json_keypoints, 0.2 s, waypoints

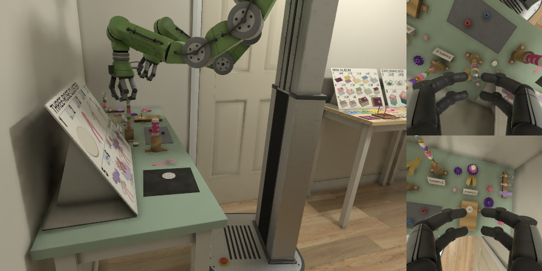R 532 -261 215, 42 -6 -91, 34 -91 22, 22, tips 18 -19 131, 18 19 131, -18 19 131, -18 -19 130. L 566 12 161, 0 -1 -100, -64 77 0, 19, tips 18 18 131, 18 -18 131, -18 -18 131, -18 17 131. Base. Camera 336 1015 378, -8 -94 -33, -100 7 4
{"right": {"points": [481.6, -253.3, 324.2, 524.4, -241.7, 210.7, 538.7, -280.3, 220.0], "thumb": [18.4, -19.1, 130.5], "index": [18.4, 19.1, 131.0], "middle": [-18.4, 18.9, 130.6], "ring": [-18.4, -19.0, 130.5]}, "left": {"points": [565.7, 13.0, 281.3, 553.3, 27.4, 161.2, 578.2, -2.9, 161.4], "thumb": [18.4, 17.6, 130.6], "index": [18.4, -17.6, 130.7], "middle": [-18.4, -17.7, 130.5], "ring": [-18.4, 17.4, 130.7]}, "base": [0.0, 0.0, 0.000]}

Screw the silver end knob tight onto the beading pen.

{"right": {"points": [481.6, -253.3, 324.2, 524.4, -241.8, 210.7, 538.7, -280.3, 220.0], "thumb": [18.4, -19.2, 130.6], "index": [18.4, 19.2, 130.9], "middle": [-18.4, 19.0, 131.0], "ring": [-18.4, -18.4, 130.3]}, "left": {"points": [558.3, 17.8, 280.2, 540.6, 24.9, 160.1, 576.4, 9.6, 160.2], "thumb": [18.4, 17.9, 130.6], "index": [18.4, -18.1, 130.9], "middle": [-18.4, -17.0, 130.2], "ring": [-18.4, 17.6, 130.8]}}
